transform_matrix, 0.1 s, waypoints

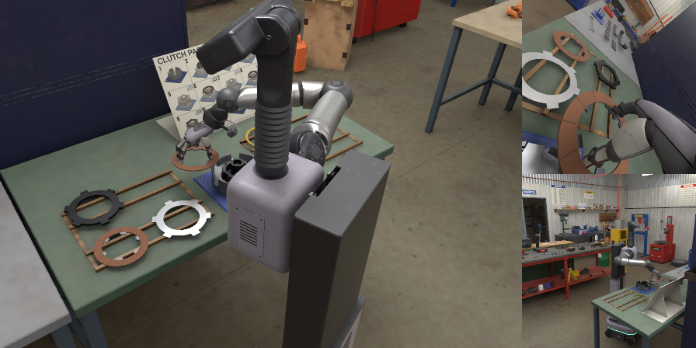R 428 -224 109, 1 1 -100, 73 69 1, 74, tips 13 1 106, 18 88 104, 5 88 105, -8 34 55. Base. Camera -307 620 928, 41 -67 -62, -84 -54 2
matrix: -0.688 0.725 0.007 0.428 0.725 0.688 0.005 -0.224 -0.001 0.009 -1.000 0.109; gripper: 0.074; thumb: 0.013 0.001 0.106; index: 0.018 0.088 0.104; middle: 0.005 0.088 0.105; ring: -0.008 0.034 0.055
base: 0.000 0.000 0.000

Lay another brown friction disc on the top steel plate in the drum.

matrix: -0.681 0.732 0.001 0.345 0.732 0.681 -0.007 -0.288 -0.006 -0.004 -1.000 0.104; gripper: 0.081; thumb: 0.015 -0.039 0.086; index: 0.027 0.097 0.099; middle: -0.001 0.115 0.094
